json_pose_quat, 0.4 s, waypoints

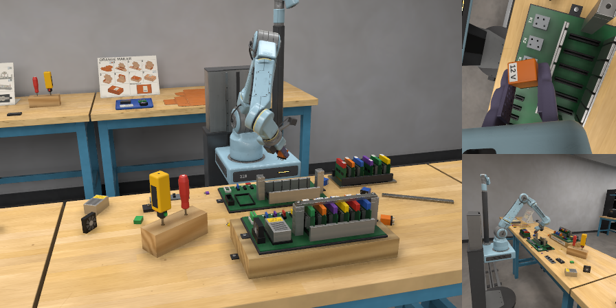R 470 29 147, -27 58 -77, 90 44 1, 27. Base. Camera 1901 -507 686, -92 22 -33, 24 97 -2
{"arm": {"position": [0.470, 0.029, 0.147], "rotation": [0.284, -0.497, -0.799, -0.184], "gripper": 0.027}, "base": [0.000, 0.000, 0.000]}

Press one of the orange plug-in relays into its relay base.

{"arm": {"position": [0.438, -0.013, 0.105], "rotation": [0.335, -0.595, -0.667, -0.300], "gripper": 0.000}}
